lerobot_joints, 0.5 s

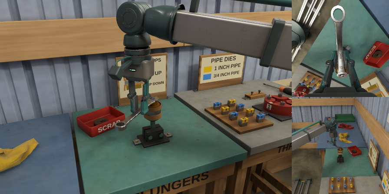R joints 47 98 157 157 0 -99 91, 570 -561 151, 0 0 -100, 67 -74 0, 17. Torso joints 584. Camera 743 -51 401, -33 -87 -38, -93 36 -2
{"j1.pos": 47.2, "j2.pos": 98.5, "j3.pos": 156.9, "j4.pos": 156.8, "j5.pos": 0.0, "j6.pos": -98.6, "j7.pos": 90.6, "grip.pos": 18, "t1.pos": 584.0}

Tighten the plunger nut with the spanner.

{"j1.pos": 47.4, "j2.pos": 98.2, "j3.pos": 170.7, "j4.pos": 170.7, "j5.pos": 0.0, "j6.pos": -97.9, "j7.pos": 108.7, "grip.pos": 0, "t1.pos": 584.0}
